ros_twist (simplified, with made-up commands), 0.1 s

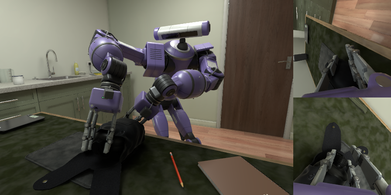R 658 -563 89, 39 -30 -87, -31 -93 18, 43. L 460 -443 57, -40 -58 -71, 5 76 -65, 35. Camera 1130 -546 329, -94 28 -22, 29 96 -3

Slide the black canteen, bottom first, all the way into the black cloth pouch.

right_twist: {linear: {x: -0.001, y: -0.001, z: 0.000}, angular: {x: 0.00, y: 0.00, z: 0.00}}
right_gripper: {position: 0.028}
left_twist: {linear: {x: 0.000, y: -0.001, z: 0.000}, angular: {x: 0.00, y: 0.00, z: 0.00}}
left_gripper: {position: 0.034}
